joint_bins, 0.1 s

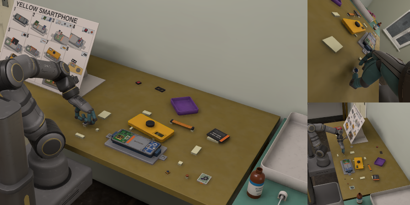R joints 30 -26 52 139 -15 71 115, 281 11 14, 0 0 -100, -4 -100 0, 17, tips 14 19 91, 14 60 91, 5 36 62. Torso joints 384. Base. Camera -825 -854 991, 75 40 -53, 50 -87 6

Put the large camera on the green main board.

128 128 128 128 128 128 128 46 128 128 128 128 128 128 128 128 128 128 128 128 128
